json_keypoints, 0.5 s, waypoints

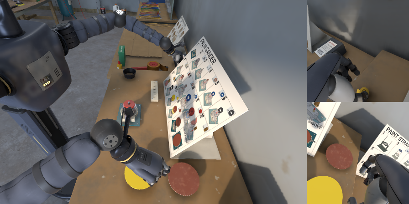R 602 -238 153, 0 0 -100, 100 0 0, 38, tips 15 11 114, 15 84 115, 6 43 74, -10 40 66, -21 39 59. L 653 559 86, 39 -12 -91, -30 -95 0, 24, tips 15 -20 125, 15 -74 126, 6 -44 74, -10 -41 66, -21 -39 60. Base. Camera 624 -430 656, -10 70 -70, 98 20 6
{"right": {"points": [602.1, -238.2, 273.1, 573.1, -238.0, 153.2, 630.8, -238.0, 153.1], "thumb": [15.3, 10.7, 113.6], "index": [14.7, 83.7, 114.7], "middle": [6.4, 43.2, 73.9], "ring": [-9.8, 40.4, 65.9], "little": [-20.9, 38.6, 59.4]}, "left": {"points": [606.3, 573.7, 195.5, 646.3, 537.9, 86.0, 659.7, 580.2, 86.0], "thumb": [15.0, -19.5, 124.6], "index": [15.2, -73.9, 125.5], "middle": [6.4, -43.9, 74.4], "ring": [-9.8, -40.7, 66.0], "little": [-21.5, -39.3, 59.5]}, "base": [0.0, 0.0, 0.000]}

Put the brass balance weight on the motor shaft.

{"right": {"points": [601.7, -238.8, 272.7, 572.5, -238.6, 152.7, 630.5, -238.6, 152.6], "index": [14.7, 83.5, 114.7], "middle": [6.5, 43.7, 73.4], "ring": [-9.9, 40.2, 66.1], "little": [-20.6, 38.7, 59.4]}, "left": {"points": [604.5, 572.3, 127.1, 644.7, 536.9, 17.4, 657.7, 579.5, 17.5], "thumb": [15.1, -19.5, 124.6], "index": [15.5, -74.3, 125.7], "middle": [6.3, -43.4, 74.1], "ring": [-9.9, -40.9, 66.0], "little": [-21.0, -39.1, 58.9]}, "base": [0.1, 0.0, 0.000]}
